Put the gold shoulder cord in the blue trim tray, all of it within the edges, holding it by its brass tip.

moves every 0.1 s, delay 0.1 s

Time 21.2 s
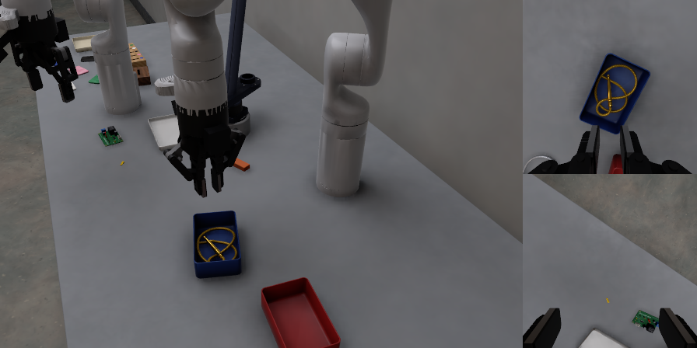C536 R400606452500600500416500555085e399488521 L477623403500600500585500552019e533491420

hold
hold
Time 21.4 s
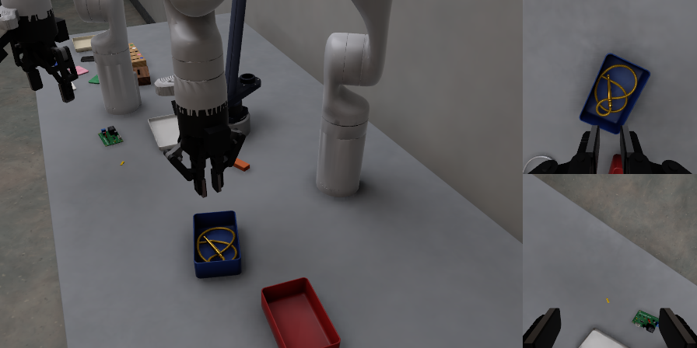C536 R400606452500600500416500555085e399488521 L477623403500600500585500552019e533491420

done
